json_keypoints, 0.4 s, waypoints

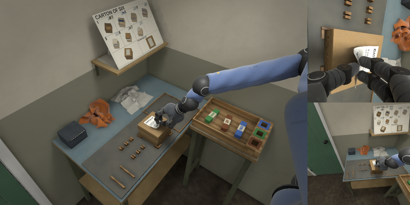R 745 -305 155, 55 18 -82, 78 25 58, 0, tips 0 -10 175, 15 8 177, -15 7 177. Base. Camera 147 194 988, 60 -45 -67, -60 -80 0
{"arm": {"points": [679.3, -327.0, 253.3, 737.2, -307.9, 149.4, 752.8, -302.8, 161.0], "thumb": [0.0, -10.2, 175.3], "index": [15.2, 8.4, 176.7], "middle": [-15.2, 7.3, 177.4]}, "base": [0.0, 0.0, 0.000]}

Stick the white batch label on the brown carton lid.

{"arm": {"points": [679.1, -326.9, 253.0, 736.9, -307.9, 149.0, 753.1, -302.6, 161.1], "thumb": [0.0, -5.8, 173.4], "index": [15.2, 2.3, 173.9], "middle": [-15.2, 3.2, 175.5]}, "base": [0.0, 0.0, -0.001]}
